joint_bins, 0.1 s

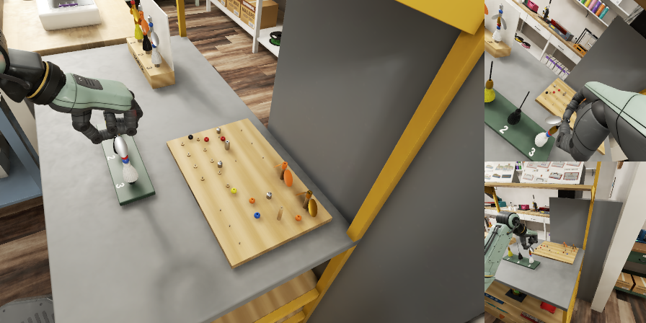R joints 11 1 133 3 -93 -2, 531 -57 156, 7 0 -100, 99 -13 7, 0, tips 23 41 128, 25 66 131, 8 54 76, -14 52 68. Torso joints 720. Base. Camera 408 -553 570, 48 51 -72, 77 -64 6

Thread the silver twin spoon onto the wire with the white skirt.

128 125 126 128 133 128 0 128 128 128 128 128 128 128 128 128 128 128 128 128 128 128 128
